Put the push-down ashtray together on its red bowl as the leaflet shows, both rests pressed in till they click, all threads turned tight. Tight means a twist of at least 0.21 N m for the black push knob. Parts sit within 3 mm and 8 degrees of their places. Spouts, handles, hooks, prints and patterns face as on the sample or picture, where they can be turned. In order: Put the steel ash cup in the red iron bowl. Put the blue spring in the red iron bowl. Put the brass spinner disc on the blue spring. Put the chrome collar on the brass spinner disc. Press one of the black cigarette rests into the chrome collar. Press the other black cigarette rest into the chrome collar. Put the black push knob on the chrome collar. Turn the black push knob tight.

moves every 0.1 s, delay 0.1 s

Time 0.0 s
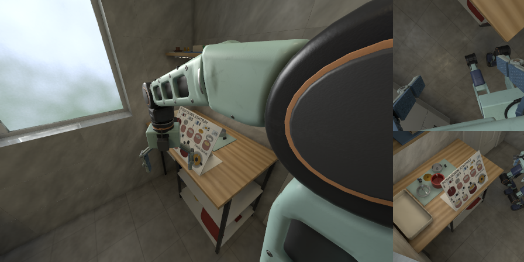C530 R471593337500600499600500507138e521505267

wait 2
B501502499
B502504497
B503506496
B504507495
B505509494
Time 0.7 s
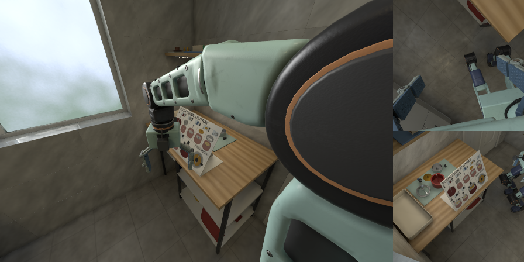C530 R471593337500600500600500507138e521505267

B506511493
B507513492
B509515490
B509517489
B510518488
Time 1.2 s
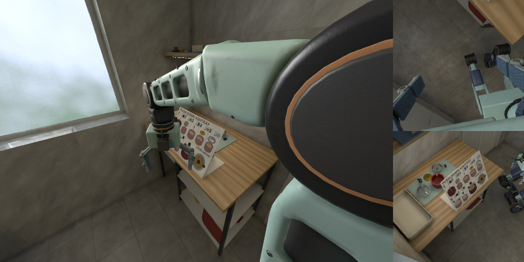C530 R471593337500600499600500507138e521505267

B511520487
B512521486
B513523485
B513524484
B514525483
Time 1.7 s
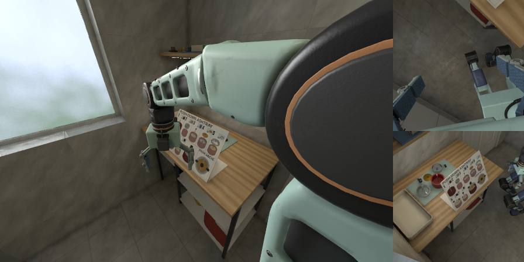C530 R471593337500600499600500507138e522505267

B515527482
B517529481
B517530481
B517531480
B518532479
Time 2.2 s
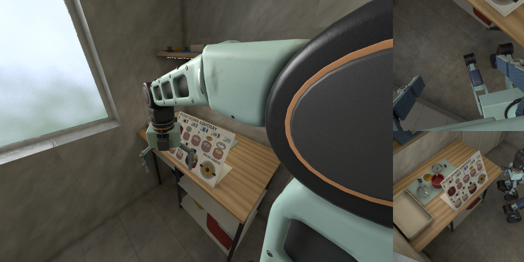C530 R471593337500600499600500507138e521505267

B519533478
B520534477
B520535476
B520536476
B520536476
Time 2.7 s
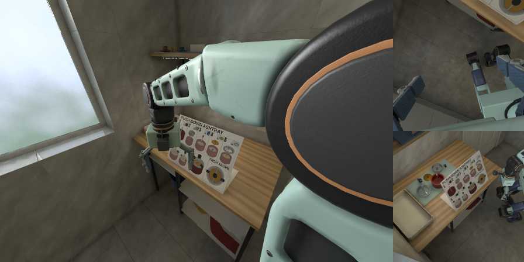C530 R471593337500600499600500507138e523505266

B521537476
B522538475
B522538475
B522539474
B522539474
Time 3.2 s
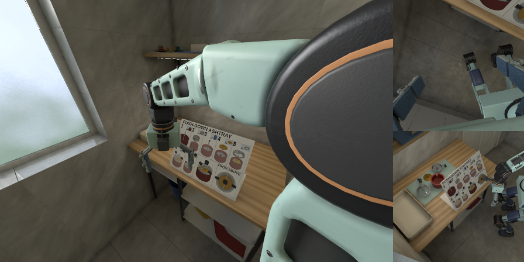C530 R471593337500600499600500507138e521505267

B523540474
B523539474
B523540473
B522540474
B523540474
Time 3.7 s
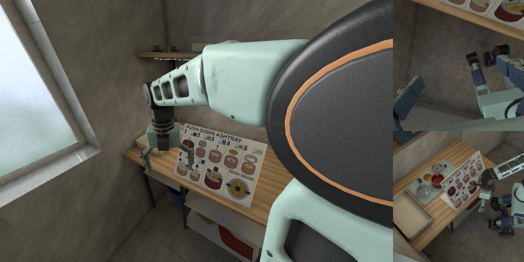C530 R471593337500600499600500507138e521505267

B523540473
B523540473
B522539474
B522538475
B522538475
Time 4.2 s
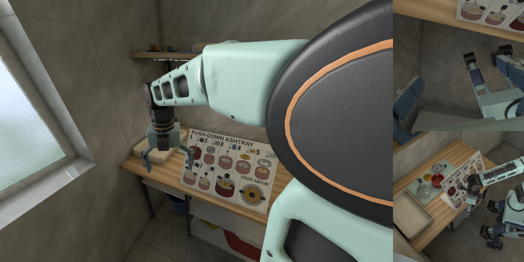C530 R471593337500600499600500507138e521505267

B522538475
B521538475
B520536476
B520535477
B520535477
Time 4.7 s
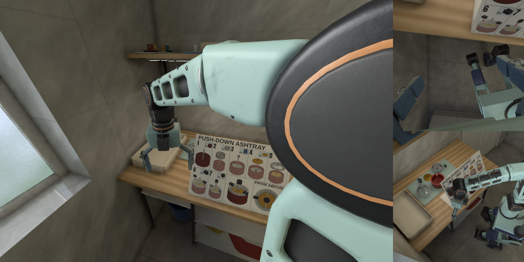C530 R471593337500600500600500507138e523505267

B519533478
B518532479
B518531479
B517531479
B516529481
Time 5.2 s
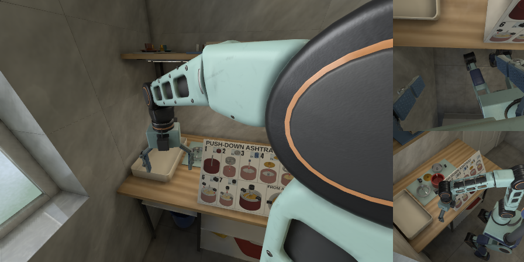C530 R471593337500600499600500507138e522505267

B516528482
B515526483
B514525483
B513524484
B512522485
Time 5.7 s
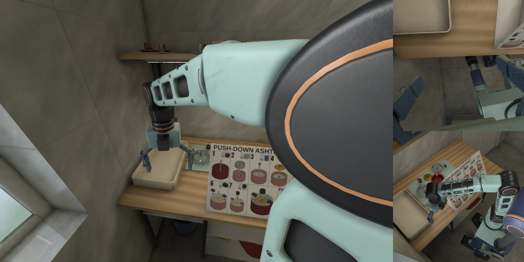C530 R471593337500600499600500507138e522505267

B512521487
B511519488
B509517489
B508515490
B508514491
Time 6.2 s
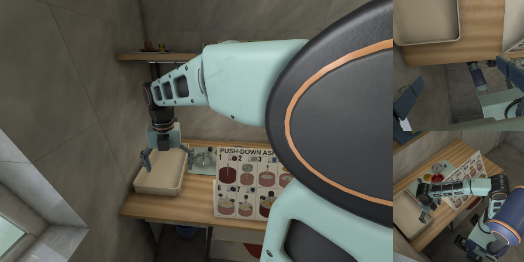C530 R471593337500600499600500507138e521505267

B507512492
B506510493
B505508494
B503507495
B502505497
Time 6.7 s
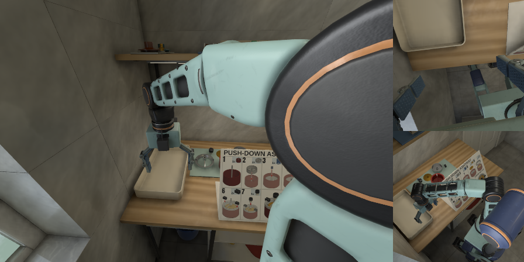C530 R471593337500600499600500507138e522505267

B502503498
hold
hold
hold
hold
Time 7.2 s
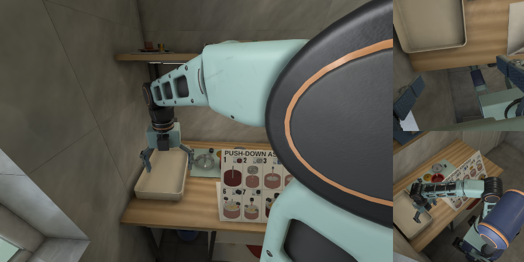C530 R471593337500600499600500507138e521505267

hold
hold
R500501500e500496501
Re499492502
Re498489503
Re498486503
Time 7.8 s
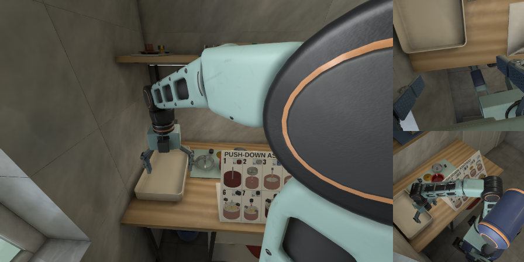C530 R471596337500600499600500507138e521505268

Re498483504
Re498481505
Re497481506
Re497482505
Re497483505
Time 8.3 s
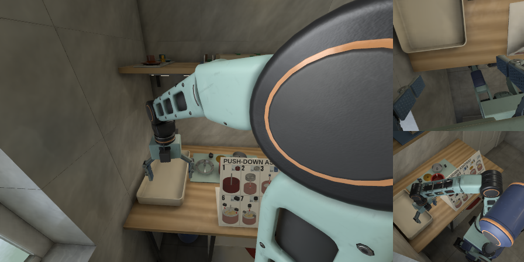C530 R471605337500600499600500507138e520506270

Re498485505
R500499500e498488504
Re499490503
hold
hold
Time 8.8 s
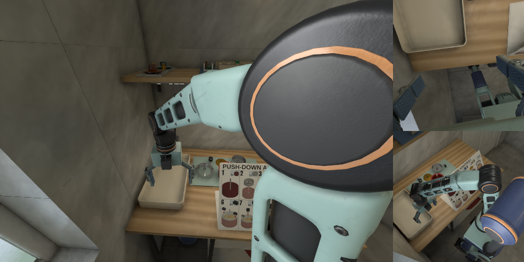C530 R471613337500600499600500507138e519506273

hold
hold
hold
R501500501500500500460
R504501504500500500460
R509503510500500500460
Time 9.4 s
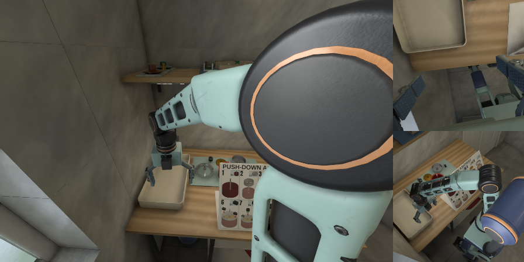C530 R472613337500600499600500507129e519506273

R517506519500501500460
R524508527500501500460
R530510532500501500460
R534511535500501500460
R534511536500501500463
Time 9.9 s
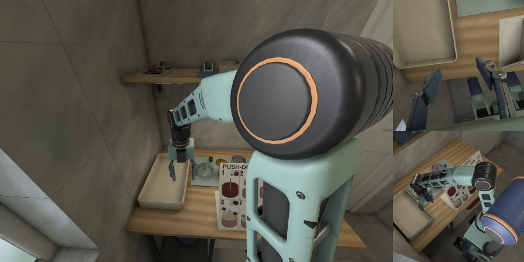C530 R486617352500600499600500506059e519508282

R534511536
R534511536
R533511536501501499500
R534511536
R535511536
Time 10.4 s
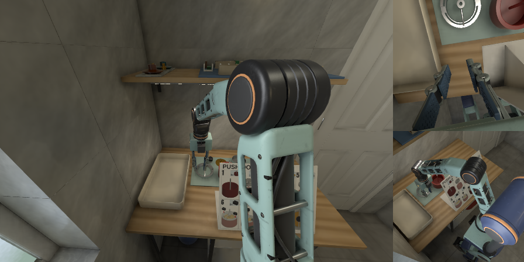C530 R504623372500600499600500504036e521513297

R535511536501501500500
R534512535
R534512535501501500500
R535512535
R537512534501501499500
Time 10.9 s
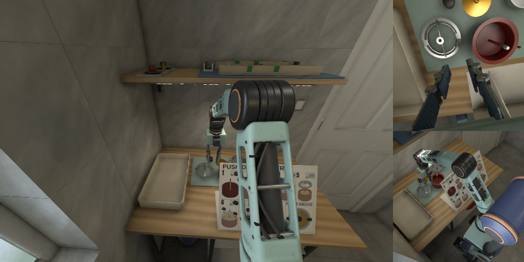C530 R522629390499600499600501503036e525520310

R537513532501502499500
R538514529
R540515528
R541516525501501500500
R541516522
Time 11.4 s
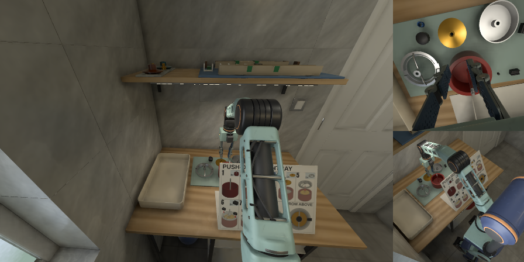C530 R545638408500600499600500501036e535537327

R543517521
R543518520500501499500
R539518518
R533517515501501500500
R524514510
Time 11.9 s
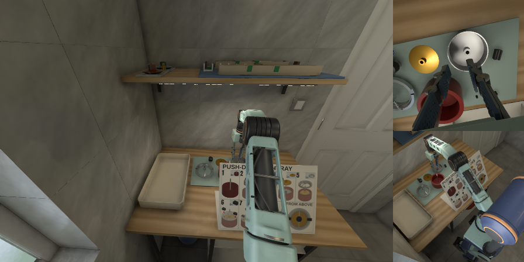C530 R567647418500600499600500499036e546554337

R513511506
R504505503
hold
hold
hold
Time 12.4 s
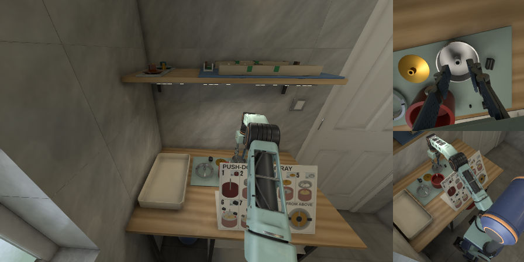C530 R571650420500600499600500499036e548558338

R499503500
R499507501
R499512501
R499516501
R499517501
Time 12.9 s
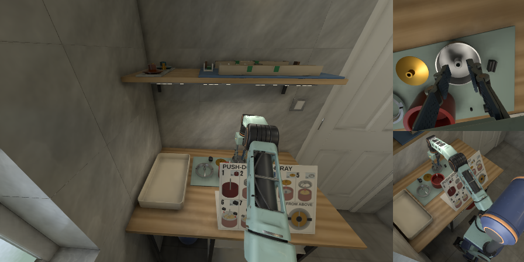C530 R570655420500600499600500499036e548560339

R499516500
R500513500
R500509500501500500474
R500505500
hold
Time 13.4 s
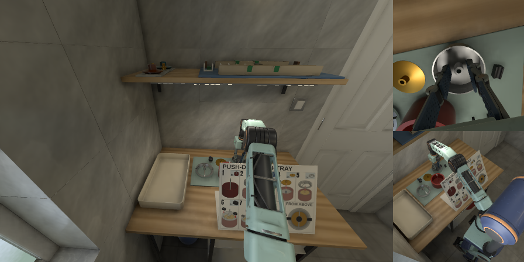C530 R570661420500600500600500499024e549562340

hold
hold
R500494500
R500485499500500500492
R497471497500501500500
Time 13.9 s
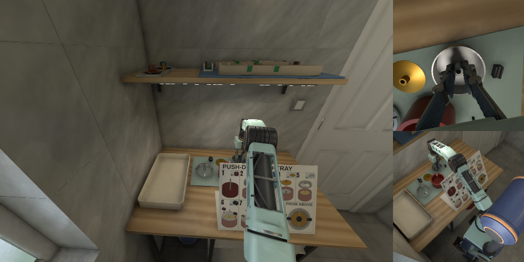C530 R570659420500600500600500499017e548561340

R494460493
R488455487499501500500
R484455482499502501500
R480457478499502501500
R478459474500502500500
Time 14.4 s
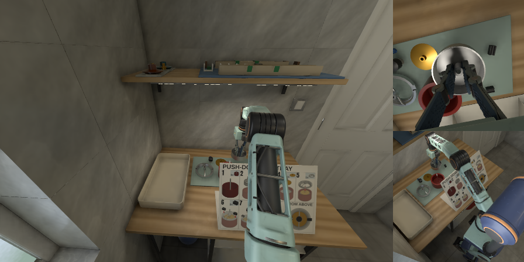C530 R564637413499600500600501496017e545546332

R474466471500502500500
R471473468499502500500
R471487468
R473498470499501501500
R480506478499501501500
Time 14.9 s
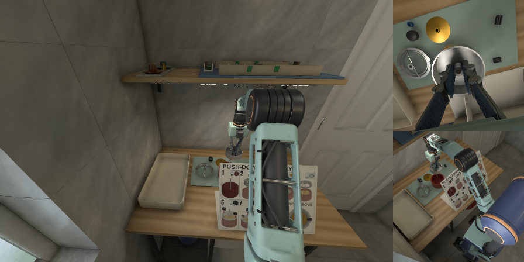C530 R548624395500600501600500493017e535523313

R490508488
R496506496
hold
R500500500
hold
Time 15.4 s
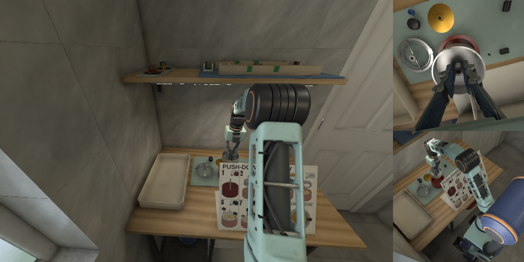C530 R545626392499600500600501492017e534522312

R501500500500501500500
R500500500
R500501500
R500503499
R501505499
R501506500501500499500
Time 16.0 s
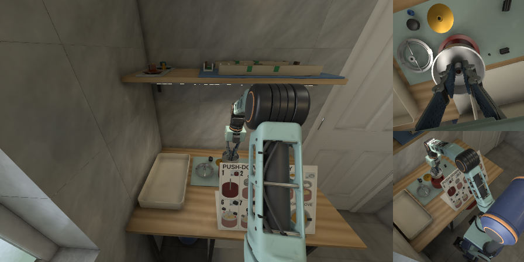C530 R545627392499600500600501491017e534522312

R500509500
R499513500
R500519500
R500525500
R500530499
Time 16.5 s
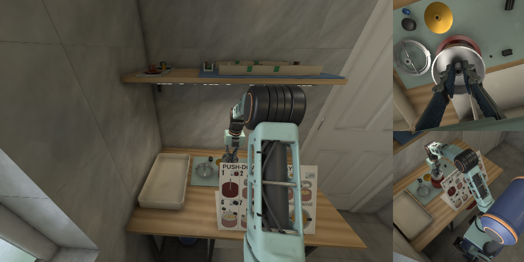C530 R545633392500600500600500491017e534524314

R500533500
R500533500
R500530500
R500526499
R500519500
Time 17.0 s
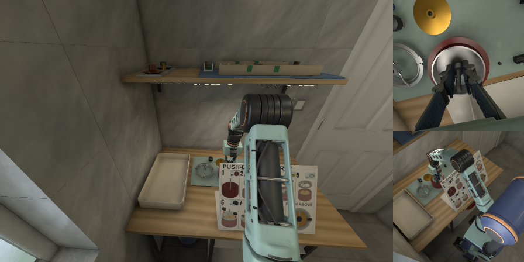C530 R545651392500600500600500491017e535530321

R500513500
R500508500
R500505500500500500511
hold
hold
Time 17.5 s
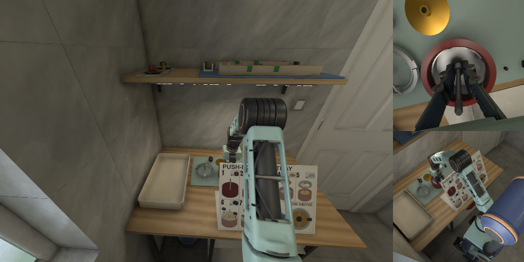C530 R545658392500600500600500491024e535533324

hold
hold
hold
R500493500
R500485500
R500471500
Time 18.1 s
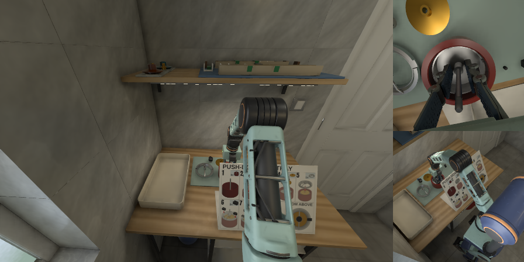C530 R545655392500600501600500491028e535531322

R500460500
R499450501
R498449502
R492457513
R485471526
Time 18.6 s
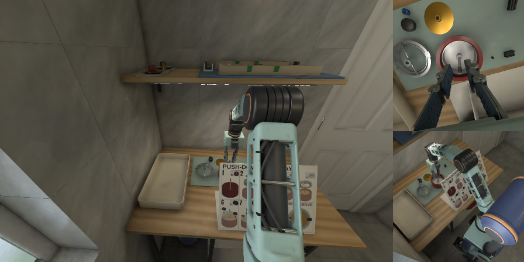C530 R543630394500600501600500491028e533524315

R479493537
R476514541
R476526542
R477530540500499501500
R477531540
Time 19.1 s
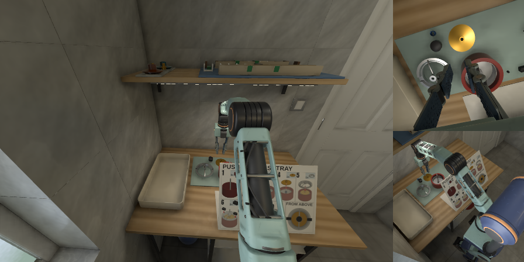C530 R532635415500600499600500492028e529541331

R477532539
R479533534
R483533528501500500500
R490527517
R496519508
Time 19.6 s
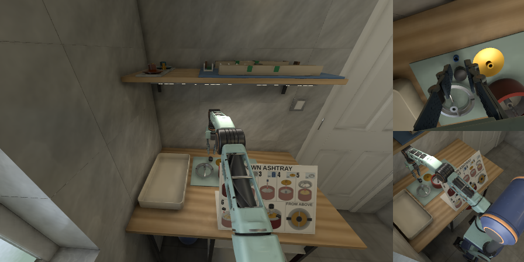C530 R522652431500600499600500492028e525569345

R499508503
hold
hold
hold
R500504499
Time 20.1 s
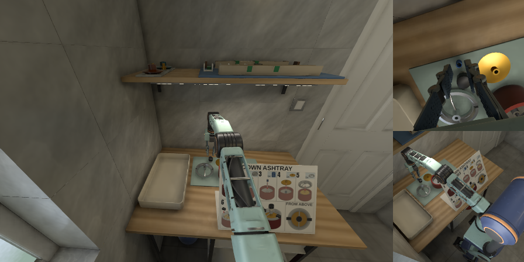C530 R522654432499600500600501492028e525571345

R500508499
R500513499
R500516499
R500514499
R500509500500500500482
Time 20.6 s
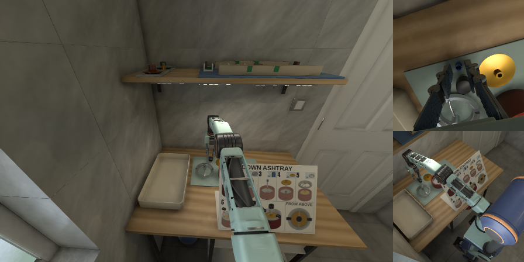C530 R522661431499600500600501492028e525572346

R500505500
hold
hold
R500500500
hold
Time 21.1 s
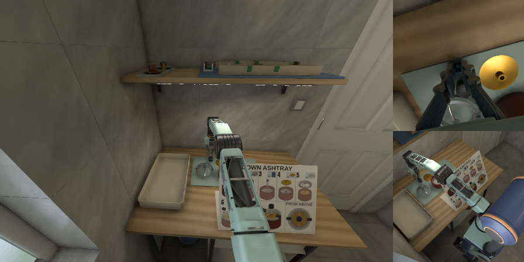C530 R522662432499600500600501492014e525573346

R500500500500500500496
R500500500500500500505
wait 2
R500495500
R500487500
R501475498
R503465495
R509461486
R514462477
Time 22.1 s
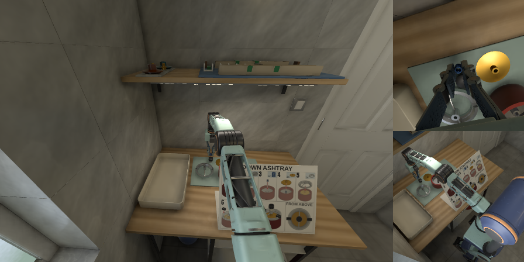C530 R523650430499600500600501492015e526561342

R519465469
R521470465
R521472465
R521472464
R522474462
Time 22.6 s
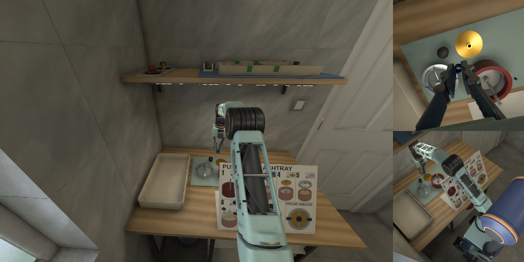C530 R533633412499600501600501492014e530535326

R523479462
R522489464
R519498468
R513505478
R506507490
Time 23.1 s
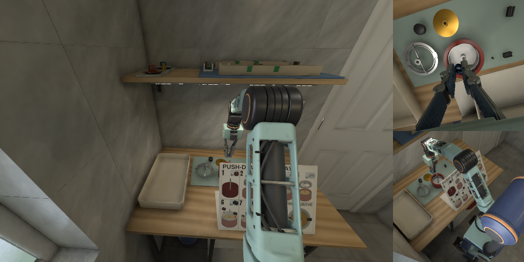C530 R544626393499600500600501492014e534522312

R502506497
hold
hold
hold
R500502501
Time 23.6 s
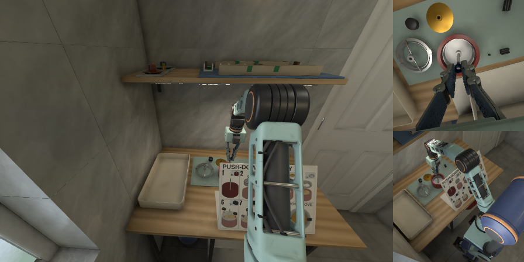C530 R545628392499600500600501492014e534522312

R500505501
R500507500
R500508500
R500511500
R500516500
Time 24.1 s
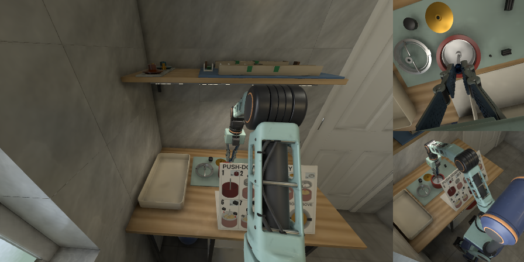C530 R545632392499600500600501492014e534524314

R500523500
R500529500
R500531500
R500529500
R500524500
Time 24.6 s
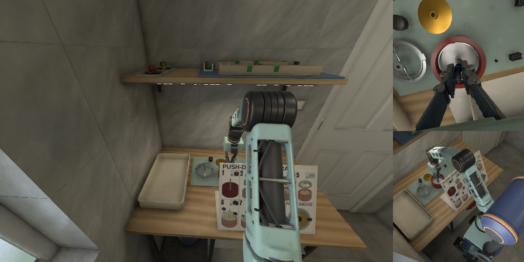C530 R545646392499600500600501492014e535529319

R500517500
R500510500
R500507500500500500516
hold
hold
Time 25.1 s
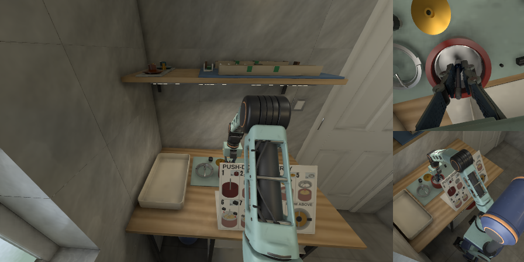C530 R545652392499600500600501492024e535531322

hold
hold
hold
R500494500
R500487500
R500474500
